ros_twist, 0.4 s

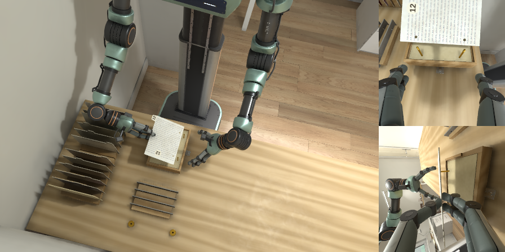R 429 -47 125, -8 91 -41, 3 -40 -91, 0, tips 0 -7 144, 12 6 146, -12 6 146. L 405 148 82, 6 -61 -79, -100 -9 0, 126, tips 0 75 145, 12 -74 147, -12 -74 147. Base. Camera 854 205 1245, -42 -9 -90, -32 95 5

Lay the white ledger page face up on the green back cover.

right_twist: {linear: {x: -0.009, y: 0.041, z: -0.023}, angular: {x: 0.00, y: 0.00, z: 0.03}}
right_gripper: {position: 0.000}
right_thumb: {thumb_x: 0.000, thumb_y: 0.000, thumb_z: 0.000}
right_index: {index_x: 0.000, index_y: 0.000, index_z: 0.000}
right_middle: {middle_x: 0.000, middle_y: 0.000, middle_z: 0.000}
left_twist: {linear: {x: 0.000, y: 0.000, z: 0.000}, angular: {x: 0.00, y: 0.00, z: 0.00}}
left_gripper: {position: 0.126}
left_thumb: {thumb_x: 0.000, thumb_y: 0.000, thumb_z: 0.000}
left_index: {index_x: 0.000, index_y: 0.000, index_z: 0.000}
left_middle: {middle_x: 0.000, middle_y: 0.000, middle_z: 0.000}
cmd_vel: {linear: {x: 0.000, y: 0.000}, angular: {z: 0.000}}
